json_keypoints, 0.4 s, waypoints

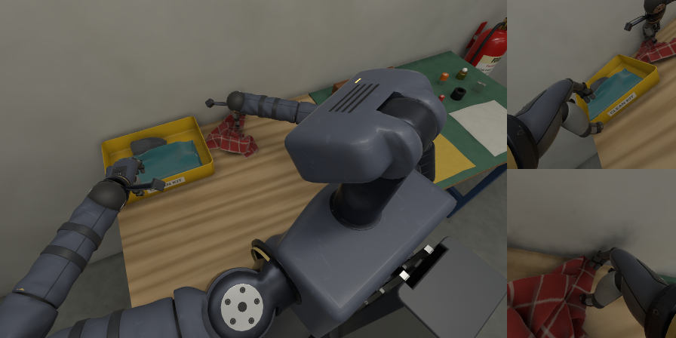R 708 -227 24, 2 -2 -100, 75 -66 3, 60, tips 14 10 124, 24 84 125, 6 84 125, -10 41 66, -22 39 60. L 533 239 201, 23 -11 -97, -88 40 -26, 50, tips 15 -14 125, 24 -80 125, 6 -79 125, -10 -40 66, -22 -39 60. Base. Camera -25 258 875, 47 -36 -81, -62 -78 -1
{"right": {"points": [704.8, -224.2, 144.4, 677.7, -200.7, 23.2, 737.4, -253.5, 25.8], "thumb": [14.4, 9.7, 123.9], "index": [23.7, 84.3, 125.2], "middle": [6.4, 84.4, 125.0], "ring": [-9.5, 40.6, 65.8], "little": [-21.6, 39.3, 59.6]}, "left": {"points": [505.2, 252.3, 316.9, 502.2, 253.2, 191.9, 563.8, 224.8, 209.9], "thumb": [15.2, -14.2, 124.7], "index": [23.8, -79.6, 125.4], "middle": [6.5, -79.2, 125.3], "ring": [-10.0, -40.4, 66.3], "little": [-21.6, -39.2, 59.6]}, "base": [0.0, 0.0, 0.000]}

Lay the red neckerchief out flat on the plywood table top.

{"right": {"points": [707.2, -225.5, 128.4, 680.3, -201.8, 7.1, 740.2, -254.9, 9.9], "thumb": [15.5, 9.5, 124.7], "index": [23.7, 84.5, 125.2], "middle": [6.3, 84.8, 125.0], "ring": [-9.5, 40.6, 65.9], "little": [-21.5, 39.3, 59.7]}, "left": {"points": [505.1, 252.5, 316.8, 502.2, 253.3, 191.8, 563.8, 224.9, 209.9], "thumb": [15.1, -14.3, 124.7], "index": [23.8, -79.7, 125.4], "middle": [6.4, -79.0, 125.2], "ring": [-10.1, -40.5, 66.5], "little": [-21.3, -39.5, 59.3]}, "base": [-0.1, 0.0, 0.000]}
